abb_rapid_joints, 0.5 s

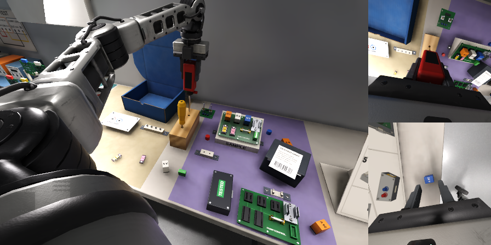R joints 54 32 -53 83 -134 99 85, 533 -235 907, 14 -15 -98, -75 -66 0, 43. L joints 95 58 -85 58 -93 100 28, 506 488 1074, 0 0 -100, 47 -88 0, 42. Torso joints 461. Base. Head 48 40. Camera 97 64 1344, 51 57 -64, 75 -67 0
T_ROB_R: MoveAbsJ [54.4,32.1,-53.4,82.6,-133.7,98.7,84.9], vmax, fine, tool0;
T_ROB_R: g_MoveTo 42.6;
T_ROB_L: MoveAbsJ [95.4,58.3,-84.5,58.1,-93.1,100.1,27.8], vmax, fine, tool0;
T_ROB_L: g_MoveTo 41.7;
Set_torso [461.0];
Set_base [0.0,0.0,0.0];
Set_head [48.2,40.0];

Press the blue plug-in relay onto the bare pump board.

T_ROB_R: MoveAbsJ [54.3,32.1,-53.4,82.6,-133.7,98.6,84.9], vmax, fine, tool0;
T_ROB_L: MoveAbsJ [92.1,58.9,-84.7,59.3,-92.9,96.6,28.5], vmax, fine, tool0;
T_ROB_L: g_MoveTo 31.7;
